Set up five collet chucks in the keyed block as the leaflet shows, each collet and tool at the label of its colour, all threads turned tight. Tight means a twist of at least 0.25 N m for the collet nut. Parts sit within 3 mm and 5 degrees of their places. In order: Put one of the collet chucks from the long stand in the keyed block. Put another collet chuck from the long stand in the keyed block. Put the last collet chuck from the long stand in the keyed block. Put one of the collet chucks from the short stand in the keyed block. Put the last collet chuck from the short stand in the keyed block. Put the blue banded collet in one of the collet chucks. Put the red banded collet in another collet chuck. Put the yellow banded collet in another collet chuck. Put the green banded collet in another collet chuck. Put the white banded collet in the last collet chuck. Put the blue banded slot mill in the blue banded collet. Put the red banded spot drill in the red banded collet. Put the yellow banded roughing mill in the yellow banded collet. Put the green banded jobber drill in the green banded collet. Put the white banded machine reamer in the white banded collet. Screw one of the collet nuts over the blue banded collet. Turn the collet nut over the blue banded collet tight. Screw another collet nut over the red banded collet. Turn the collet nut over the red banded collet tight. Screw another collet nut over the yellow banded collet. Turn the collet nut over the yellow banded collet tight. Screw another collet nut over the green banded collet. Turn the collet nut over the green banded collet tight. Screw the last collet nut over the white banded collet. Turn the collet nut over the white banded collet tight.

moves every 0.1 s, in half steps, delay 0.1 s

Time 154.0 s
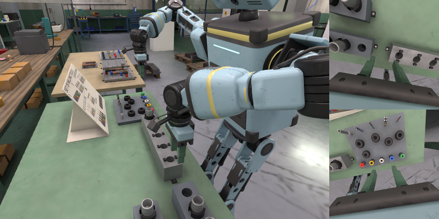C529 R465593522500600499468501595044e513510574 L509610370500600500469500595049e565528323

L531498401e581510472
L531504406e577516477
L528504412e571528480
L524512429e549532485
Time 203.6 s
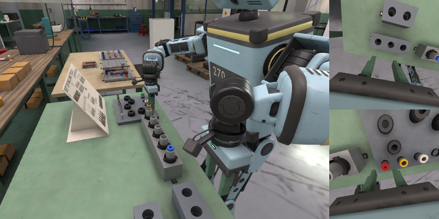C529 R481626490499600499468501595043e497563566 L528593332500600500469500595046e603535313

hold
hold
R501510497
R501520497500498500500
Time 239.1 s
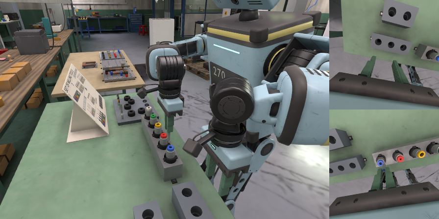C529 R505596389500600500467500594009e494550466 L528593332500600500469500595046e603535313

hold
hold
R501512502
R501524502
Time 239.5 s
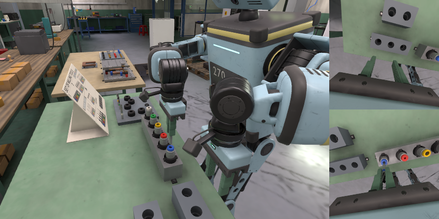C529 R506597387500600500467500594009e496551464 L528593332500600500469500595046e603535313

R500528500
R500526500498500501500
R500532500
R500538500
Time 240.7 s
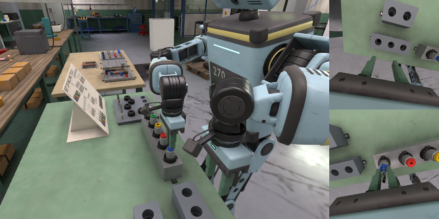C529 R506610387500600499467501594024e496557465 L528593332500600500469500595046e603535313

hold
R500490500
R500474500
R500450500500502500500
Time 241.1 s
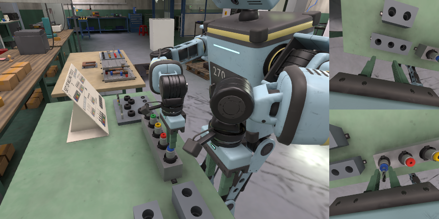C529 R506608387500600499467501594024e496557465 L528593332500600500469500595046e603535313

R498426501
R488432523500502500500
R468460557500504500500
R453488583502506499500
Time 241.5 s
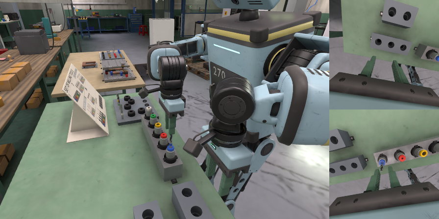C529 R504595391499600499468501595024e494550466 L528593331500600500469500595046e603535313

R447506593e452518590
R448516594500504500500
R448518594500504500500
R448514594502504499500
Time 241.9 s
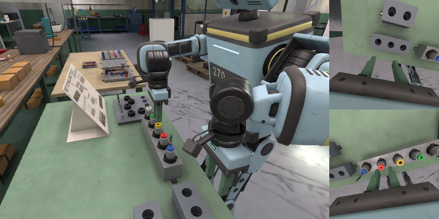C529 R492596411499600498472501596024e483553486 L528593332500600500469500595046e603535313

R448516594502506499500
R448516594
R447516593502504499500
R447516593502506499500
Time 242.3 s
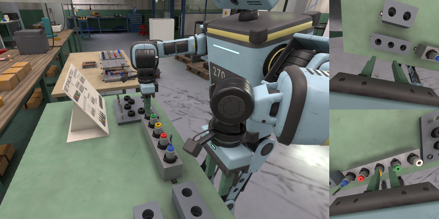C529 R480600432499600499475501597024e478555507 L528593332500600500469500595046e603535313

R448516594
R448516594500504500500
R448516594500506500500
R450516593
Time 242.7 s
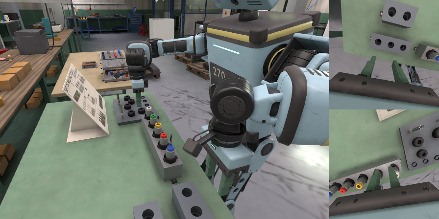C529 R468603453499600499479501598024e479556528 L528593332500600500469500595046e603535313

R448516594500504500500
R447514593500506500500
R447516593
R448516594502504499500
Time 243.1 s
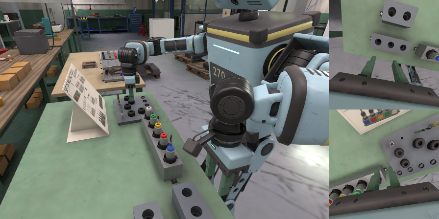C529 R456607473499600498482502598024e484557545 L528593332500600500469500595046e603535313

R448516594502506499500
R447514593501506502500
R447516593501504502500
R448516594500504500500
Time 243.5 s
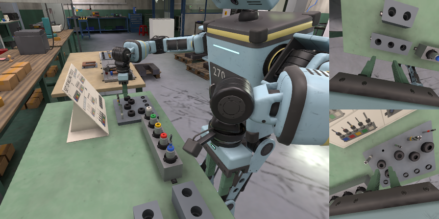C529 R444610494500600499486501599024e489557557 L528593332500600500469500595046e603535313

R448516594500506500500
R448514594
R448516594501504502500
R448518590501506502500
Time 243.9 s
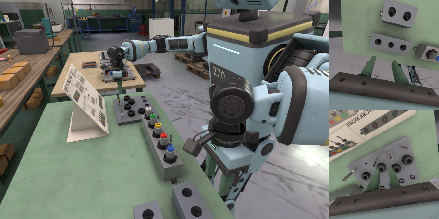C529 R434613512500600499489501599024e494556563 L528593332500600500469500595046e603535313

R452520585
R464524565500502500500
R480532537501502502500
R492528514501502502500
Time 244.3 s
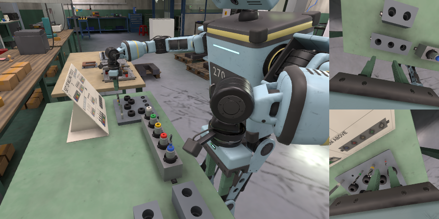C529 R423619531500600499492501600024e494557564 L528593332500600500469500595046e603535313

hold
hold
hold
R500500500
R500506500
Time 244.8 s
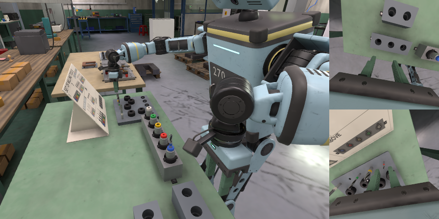C529 R423622532499600499493501600024e494559563 L528593332500600500469500595046e603535313

R500516500
R499528498
R499538498
R499540498
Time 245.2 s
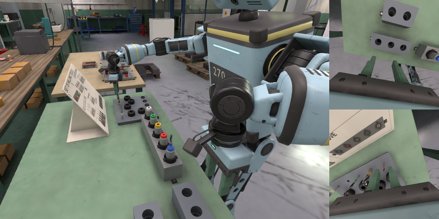C529 R422626532499600499493501600024e494560563 L528593332500600500469500595046e603535313

R497532499
R500520500
hold
R500502500
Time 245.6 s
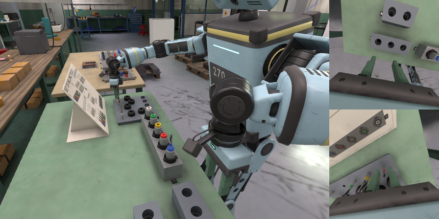C529 R422632532500600499493501600024e493563561 L528593332500600500469500595046e603535313

R500500500500500500476
R500500500
hold
hold
R500496500
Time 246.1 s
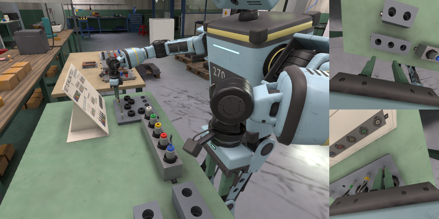C529 R422632532500600499493501600006e493563561 L528593332500600500469500595046e603535313

R500484500
R500466500
R501442495
R506422487
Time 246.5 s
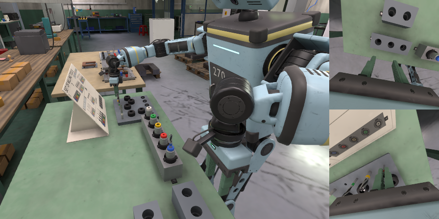C529 R422628532499600499493501600005e494561562 L528593332500600500469500595046e603535313

R514412476e503462512
R522412462
R533432442
R546458423
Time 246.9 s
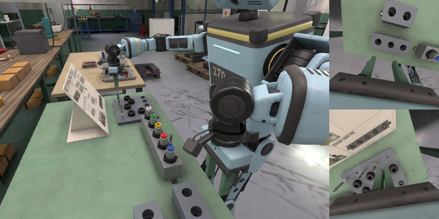C529 R424612528499600499493501600005e494554565 L528593332500600500469500595046e603535313

R550476414
R552486410
R554494409
R555496411
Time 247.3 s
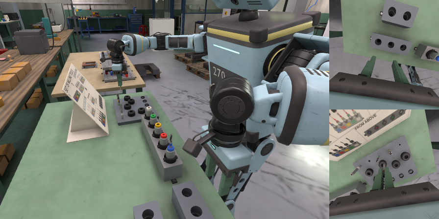C529 R436603508499600500493500600005e493553563 L528593332500600500469500595046e603535313

R552494410
R552494410e478498462
R554494409
R554494409
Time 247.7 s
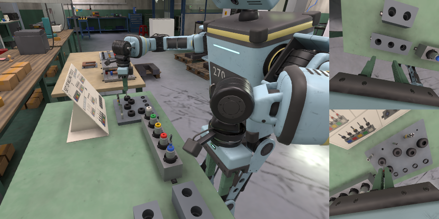C529 R449602489499600499493500600005e489554556 L528593332500600500469500595046e603535313

R552496410
R552494410
R554492409
R553494412
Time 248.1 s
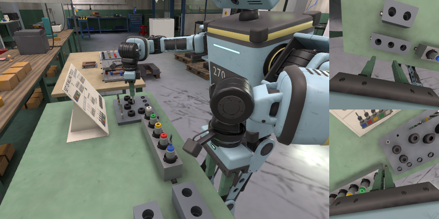C529 R461600469499600499493501600005e483555544 L528593332500600500469500595046e603535313

R552494410
R554494409
R554494409
R552494410
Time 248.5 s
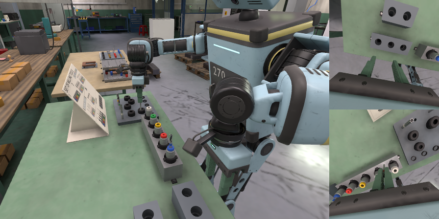C529 R473599449499600499493501600005e479555526 L528593332500600500469500595046e603535313

R552494410
R552494410
R554494409
R553494412
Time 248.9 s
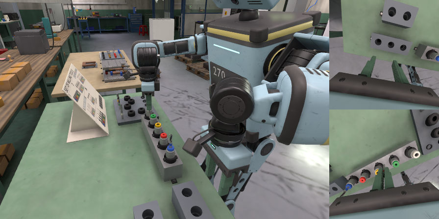C529 R485598429500600499493501600005e479555506 L528593332500600500469500595046e603535313

R551496415
R547498422
R536504442
R521510465
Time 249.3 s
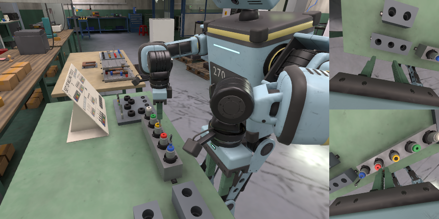C529 R496597410500600499493500600005e483554487 L528593332500600500469500595046e603535313

R507508484
R502504496
hold
R500500500
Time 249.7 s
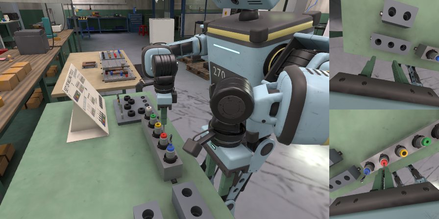C529 R499598405500600499493501600005e485554482 L528593332500600500469500595046e603535313

hold
R498508501
R498518501
R500526500
R500528500
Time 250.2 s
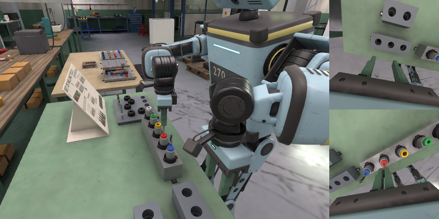C529 R499600406500600499493501600005e485555482 L528593332500600500469500595046e603535313

R500530500
R500532500
R500528500
R500520500
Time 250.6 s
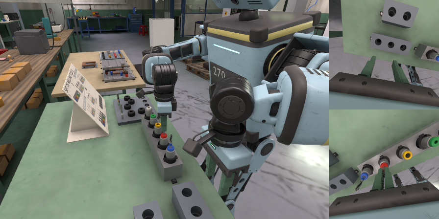C529 R499606405500600499493501600005e486559483 L528593332500600500469500595046e603535313

R500510500
hold
hold
R500502500500500500515
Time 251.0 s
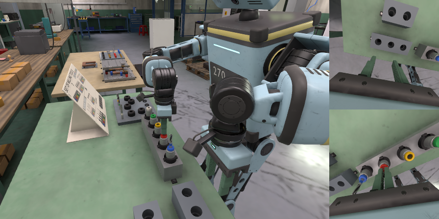C529 R499609405500600499493501600005e486560483 L528593332500600500469500595046e603535313

hold
hold
R500500500
R500492500
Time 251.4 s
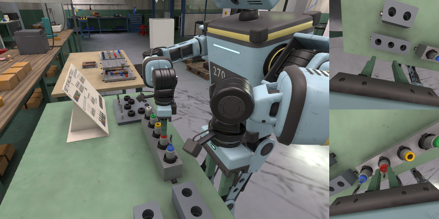C529 R499610405500600499493501600020e486560483 L528593332500600500469500595046e603535313

R500476500
R496454505500498500511
R491436512
R476444535500498500500
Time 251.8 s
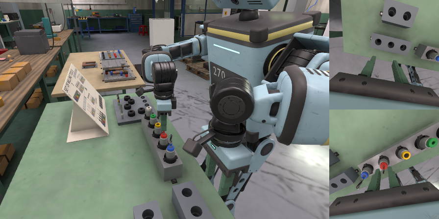C529 R499602406500600499492501600029e485557483 L528593332500600500469500595046e603535313

R459476565502496499500
R448502586502496499500
R443512590500496500500
R445514589500496500500
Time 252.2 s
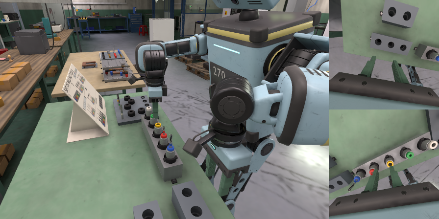C529 R489598421499600499489501599031e481554495 L528593332500600500469500595046e603535313

R445514589500496500500
R445514589502496499500
R445516589502496499500
R445516589500496500500
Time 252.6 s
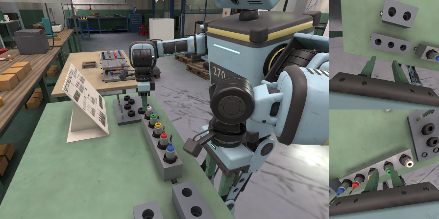C529 R477601441500600499486501599031e478556516 L528593332500600500469500595046e603535313

R443514590500496500500
R445514589
R445516589500498500500
R445514589501496502500
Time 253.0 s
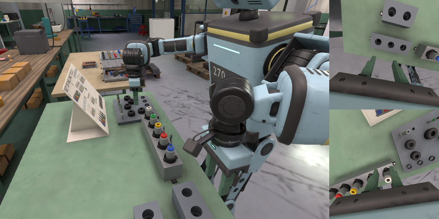C529 R465604458500600499484501599031e481556535 L528593332500600500469500595046e603535313

R443514590501496502500
R442516589502496499500
R443516590502496499500
R445514589500496500500
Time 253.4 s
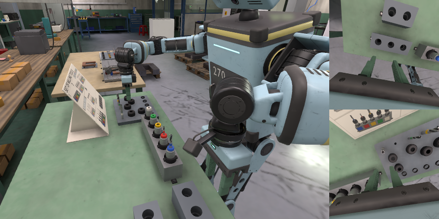C529 R451608480500600499480500598031e486556549 L528593332500600500469500595046e603535313

R445514589
R445514589501496502500
R445514589501496502500
R446514587500496500500
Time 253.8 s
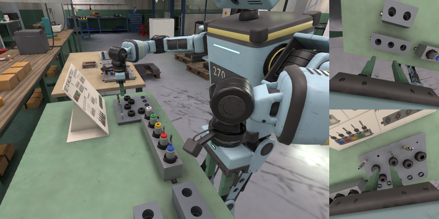C529 R438611500499600499477500597031e490556558 L528593332500600500469500595046e603535313

R448516583
R457518566501498502500
R470518545
R484514525
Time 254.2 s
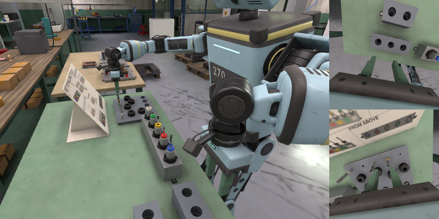C529 R428615516500600499476501597031e492556561 L528593332500600500469500595046e603535313

R496508509
hold
hold
hold
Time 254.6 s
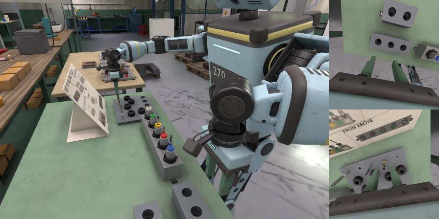C529 R427616518499600500476500597031e492557561 L528593332500600500469500595046e603535313

R500516500
R500536500
R500552500
R499556498
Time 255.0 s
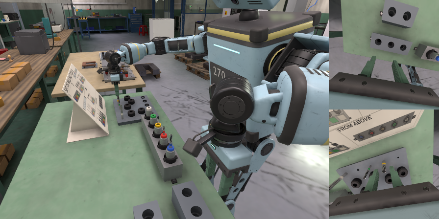C529 R427620518499600500476500597031e492558561 L528593332500600500469500595046e603535313

R502550499
R502538499
R500522500498500501500
hold
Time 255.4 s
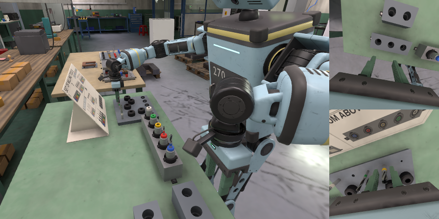C529 R427632518499600499476500597031e492563559 L528593332500600500469500595046e603535313

hold
R500498500500500500469
hold
hold
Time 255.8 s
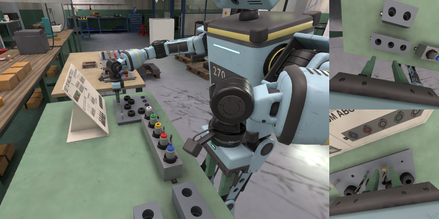C529 R427632518499600499476501597022e492563559 L528593332500600500469500595046e603535313

hold
R500498500
R500484500
R500464500
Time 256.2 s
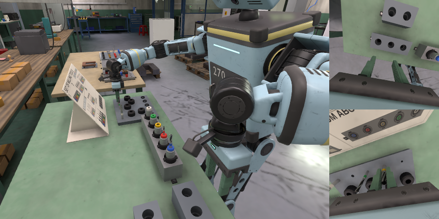C529 R427632518499600499476501597013e492563559 L528593332500600500469500595046e603535313

R503438494
R508420486e499464510
R516408475
R526410464
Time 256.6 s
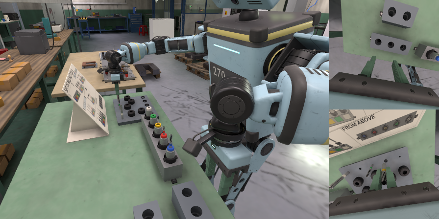C529 R428617516499600499476501597013e493558561 L528593332500600500469500595046e603535313

R539428443
R548448426
R556470417
R559484413
